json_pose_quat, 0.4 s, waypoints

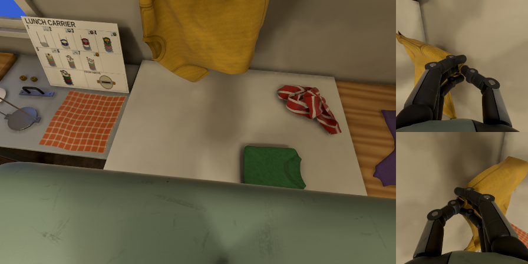R 625 -95 1313, 81 2 -59, -59 1 -81, 0, tips 0 -3 145, 23 -5 143, 0 13 150, -23 -3 143. L 626 190 1329, 81 0 -58, 59 -1 81, 1, tips 0 6 143, 23 -1 143, 0 -13 148, -23 -1 144. Base. Head 6 64. Camera 116 6 1496, 43 4 -90, 10 -100 0
{"right": {"position": [0.625, -0.095, 1.313], "rotation": [0.329, -0.630, 0.631, -0.311], "gripper": 0.000, "thumb": [0.000, -0.003, 0.145], "index": [0.023, -0.005, 0.143], "middle": [0.000, 0.013, 0.150], "ring": [-0.023, -0.003, 0.143]}, "left": {"position": [0.626, 0.190, 1.329], "rotation": [0.320, 0.631, 0.628, 0.324], "gripper": 0.001, "thumb": [0.000, 0.006, 0.143], "index": [0.023, -0.001, 0.143], "middle": [0.000, -0.013, 0.148], "ring": [-0.023, -0.001, 0.144]}, "base": [0.000, 0.000, 0.000], "head": [0.098, 1.122]}

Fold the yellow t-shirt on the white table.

{"right": {"position": [0.627, -0.094, 1.314], "rotation": [0.334, -0.627, 0.629, -0.315], "thumb": [0.000, 0.010, 0.137], "middle": [0.000, -0.007, 0.143], "ring": [-0.023, -0.004, 0.143]}, "left": {"position": [0.627, 0.191, 1.331], "rotation": [0.323, 0.629, 0.628, 0.325], "gripper": 0.000, "thumb": [0.000, -0.004, 0.138], "middle": [0.000, 0.001, 0.143]}}
